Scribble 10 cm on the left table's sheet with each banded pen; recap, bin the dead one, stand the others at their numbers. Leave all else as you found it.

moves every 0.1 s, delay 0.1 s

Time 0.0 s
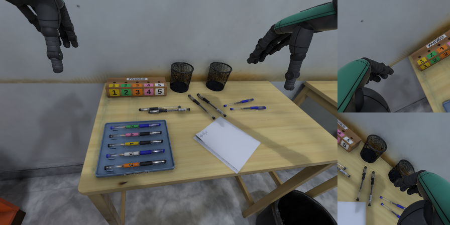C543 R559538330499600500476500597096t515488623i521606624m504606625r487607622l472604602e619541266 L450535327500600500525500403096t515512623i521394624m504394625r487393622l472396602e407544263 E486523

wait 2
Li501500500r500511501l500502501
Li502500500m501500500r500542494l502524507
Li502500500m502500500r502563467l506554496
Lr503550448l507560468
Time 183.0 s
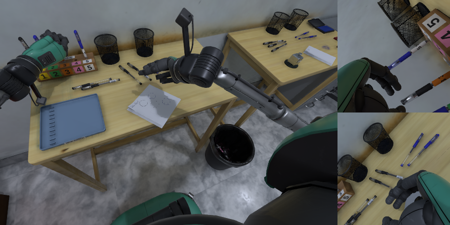C556 R488585342414549512536543583020t515530624i524564625m506564626r490540566l479539559e596577285 L405581368451501587413502451024t515473625i524434625m507434625r490460565l478461558e399575231 E476546

L520482454501494483500l500500501
L517485461501495485500
L512488472501496489500
L506494485
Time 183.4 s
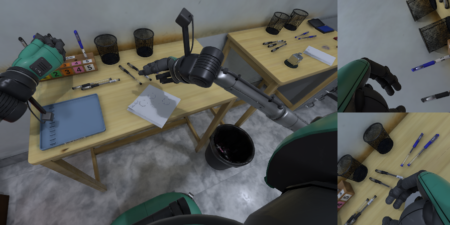C556 R488585342414549512535543583020t515530624i524564625m506564626r490540566l479539559e596577286 L413575350446512583420522445024t515473625i524434625m507434625r490460566l479461559e398581216 E476546

hold
hold
hold
hold
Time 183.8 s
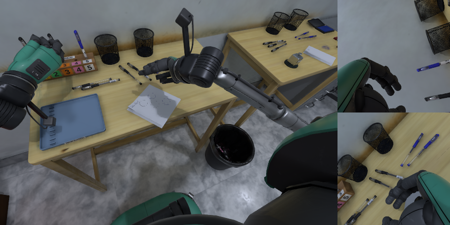C556 R488585342414549512536543583020t515530624i524564625m506564626r490540566l479539559e596577285 L415573346445514582422526443024t515473625i524434625m507434625r490460566l478461560e399583213 E476546

hold
L500499500500500499500
hold
hold
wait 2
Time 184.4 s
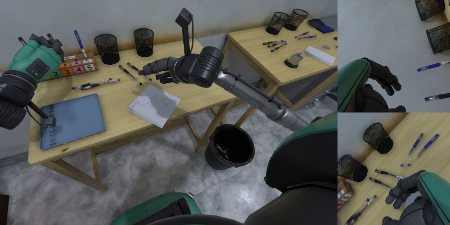C556 R488585342414549512536543583020t515530624i524564625m506564626r490540566l479539559e596577285 L415573346445514582422526443024t515473625i524434625m507434625r490460566l478461560e399583213 E476546

hold
hold
hold
hold
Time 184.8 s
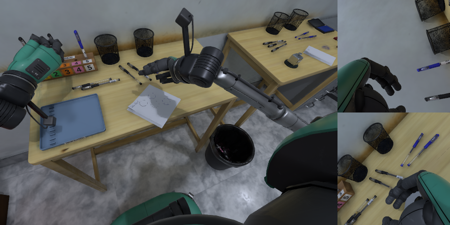C556 R488585342414549512536543583020t515530624i524564625m506564626r490540566l479539559e596577285 L415573346445514582422526443024t515473625i524434625m507434625r490460566l478461560e399583213 E476546

hold
hold
hold
hold
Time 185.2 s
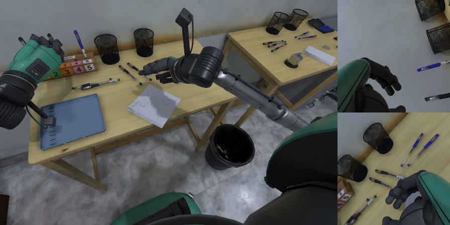C556 R488585342414549512536543583020t515530624i524564625m506564626r490540566l479539559e596577285 L415573346445514582422526443024t515473625i524434625m507434625r490460566l478461560e399583213 E476546

done
